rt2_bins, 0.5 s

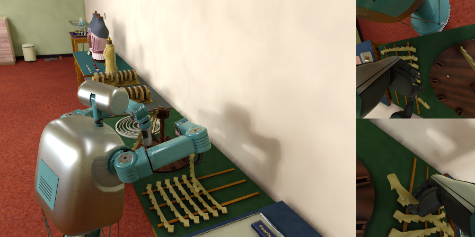R 577 -177 98, -24 6 -97, 65 -73 -21, 20, tips 15 29 124, 21 63 125, 4 64 125. L 450 -31 193, 75 -1 -66, 58 48 66, 18, tips 15 -30 125, 21 -63 126, 4 -63 125. Base. Camera -361 -962 950, 65 62 -44, 71 -71 4

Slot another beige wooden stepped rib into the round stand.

0 125 149 135 129 142 103 242 128 128 128 128 128 128 128 128 128 126 92 115 169 103 72 207 128 128 128 128 128 128 128 128 128 128 128 128
